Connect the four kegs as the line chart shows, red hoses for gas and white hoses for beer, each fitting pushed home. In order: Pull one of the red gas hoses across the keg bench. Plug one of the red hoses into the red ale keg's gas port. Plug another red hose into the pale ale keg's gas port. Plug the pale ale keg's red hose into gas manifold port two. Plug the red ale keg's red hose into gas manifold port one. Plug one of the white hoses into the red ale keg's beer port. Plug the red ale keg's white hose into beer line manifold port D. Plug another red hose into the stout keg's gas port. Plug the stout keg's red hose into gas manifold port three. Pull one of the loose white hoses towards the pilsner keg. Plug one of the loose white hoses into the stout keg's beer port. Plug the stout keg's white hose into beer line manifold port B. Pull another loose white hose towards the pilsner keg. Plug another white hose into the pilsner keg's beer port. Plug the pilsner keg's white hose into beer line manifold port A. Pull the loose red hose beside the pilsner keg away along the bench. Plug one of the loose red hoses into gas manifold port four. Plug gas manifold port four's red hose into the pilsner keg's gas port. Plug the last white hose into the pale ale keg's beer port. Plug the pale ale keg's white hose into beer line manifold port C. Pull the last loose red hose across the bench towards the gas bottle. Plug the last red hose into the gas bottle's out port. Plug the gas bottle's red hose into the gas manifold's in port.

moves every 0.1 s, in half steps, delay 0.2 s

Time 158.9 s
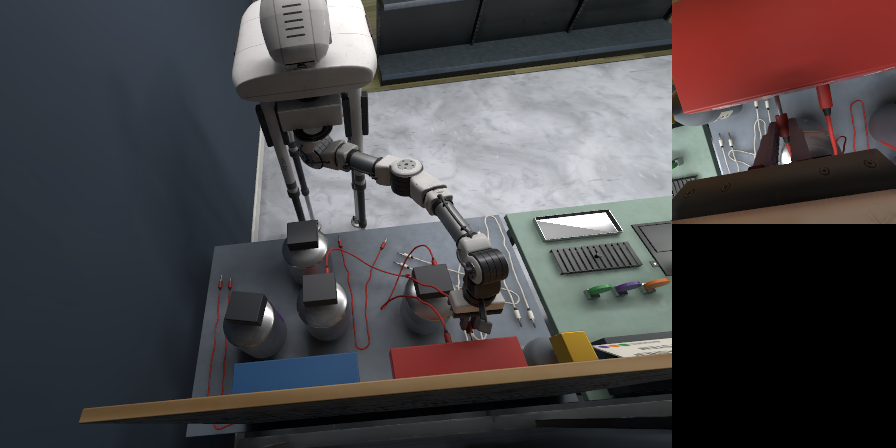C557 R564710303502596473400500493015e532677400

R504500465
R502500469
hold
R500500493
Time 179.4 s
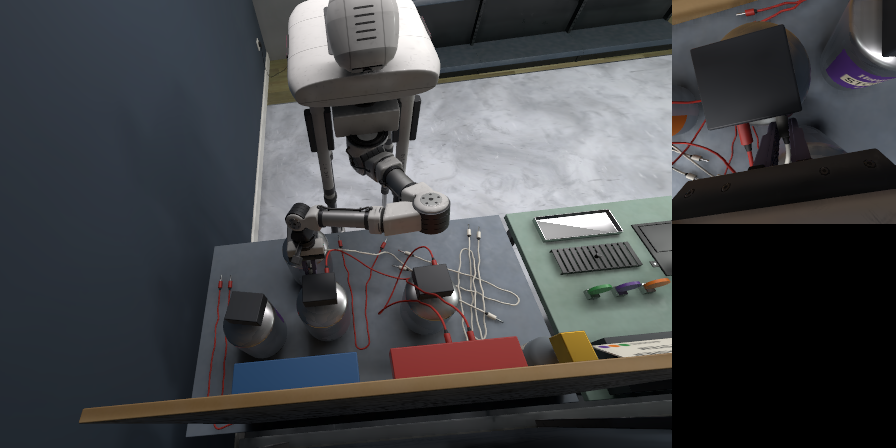C557 R457738354503594465400500492018e545671365

hold
hold
hold
R500482513
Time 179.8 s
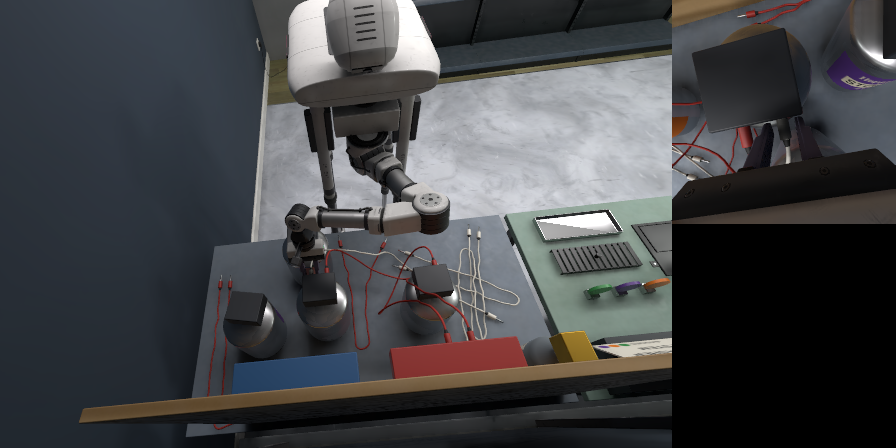C557 R457738354503593465400500492031e545670365

R502462523
R524440525501490502500
R552428516504480502503
R581422502506470501500e571470554
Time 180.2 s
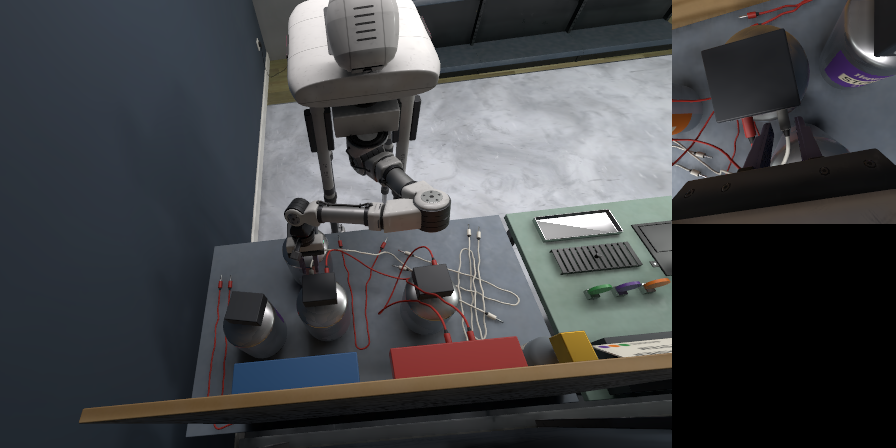C557 R459731357504593465401500490031e546668367

R602424489507464502500e584474569
R612424483507460502500e586480578
R617426482507458502500
R618432481507460502500
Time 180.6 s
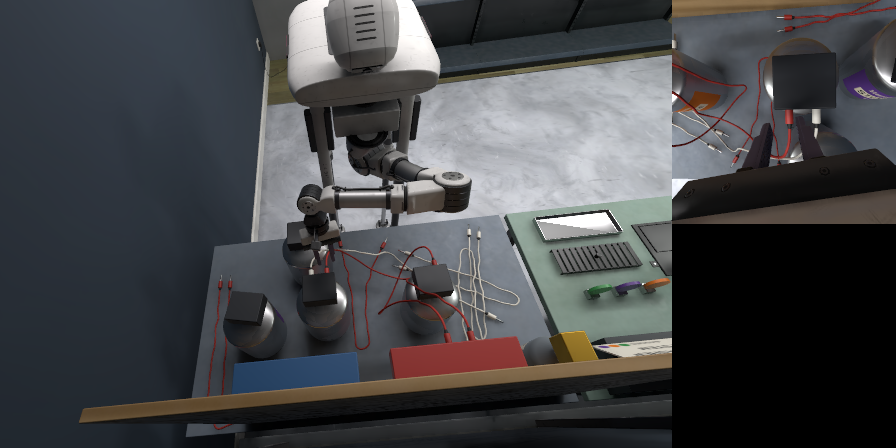C557 R478716356510595470406499467034e562663380

R622440479507462502500
R626450478506466501500
R630458477506468501503e558510581
R633472478504472502500e553502590
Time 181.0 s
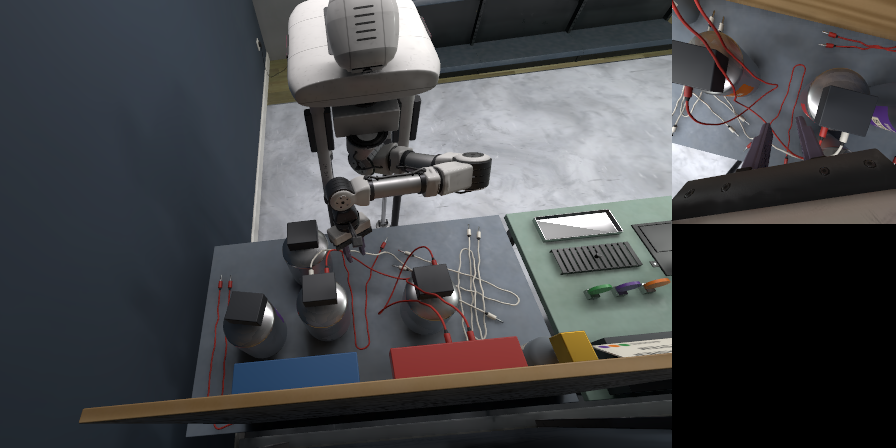C557 R505702352515596478419499441034e577664396

R634482479504474502500e543490598
R636492478503478500500e536498588
R635496476503480500500e532516569
R635500476501482502500e528526557
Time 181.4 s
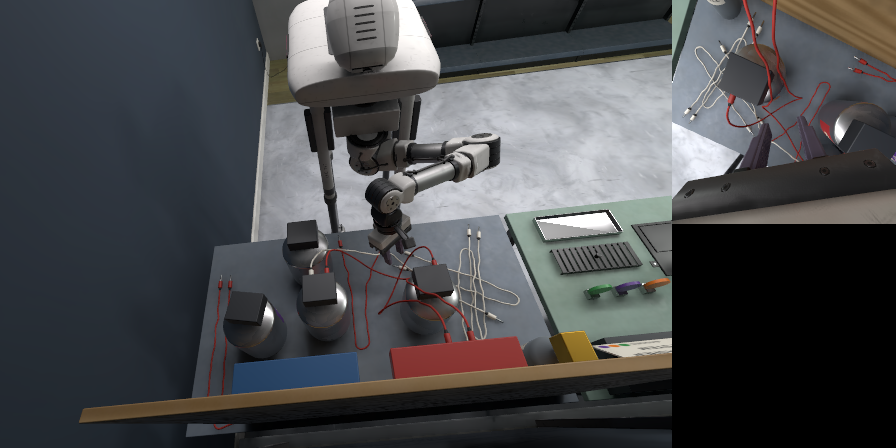C557 R529699348516597483429500429037e586664414

R633502478501482502500e518506557
R633502478501482502500e508488554
R633500478501480502500e504490539
R635500476501480502500e505502524
